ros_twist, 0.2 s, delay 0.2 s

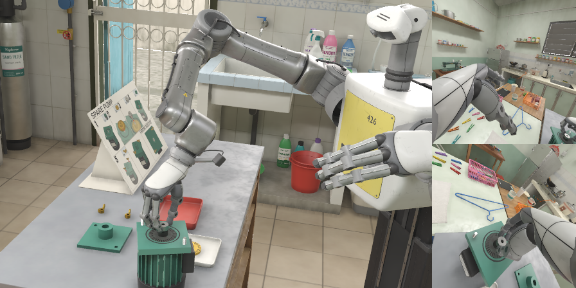R 629 8 177, -1 0 -100, 90 44 -1, 20, tips 16 32 134, 26 69 136, 7 69 135, -11 47 60. L 434 414 489, 53 -58 -62, -84 -43 -32, 104, tips 9 10 133, 25 -112 135, 7 -113 135, -11 -113 131. Base. Camera 856 1054 818, -29 -88 -38, -96 29 6

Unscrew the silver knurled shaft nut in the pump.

right_twist: {linear: {x: 0.002, y: -0.002, z: 0.000}, angular: {x: -0.02, y: -0.02, z: -1.91}}
right_gripper: {position: 0.027}
right_thumb: {thumb_x: -0.001, thumb_y: -0.015, thumb_z: 0.000}
right_index: {index_x: -0.001, index_y: 0.010, index_z: 0.005}
right_middle: {middle_x: 0.000, middle_y: 0.012, middle_z: -0.001}
right_ring: {ring_x: 0.000, ring_y: 0.000, ring_z: 0.000}
left_twist: {linear: {x: -0.001, y: 0.002, z: 0.000}, angular: {x: 0.00, y: 0.00, z: 0.00}}
left_gripper: {position: 0.104}
left_thumb: {thumb_x: 0.000, thumb_y: 0.000, thumb_z: 0.000}
left_index: {index_x: 0.000, index_y: 0.000, index_z: 0.000}
left_middle: {middle_x: 0.000, middle_y: 0.000, middle_z: 0.000}
left_ring: {ring_x: 0.000, ring_y: 0.000, ring_z: 0.000}
cmd_vel: {linear: {x: 0.000, y: 0.000}, angular: {z: 0.00}}
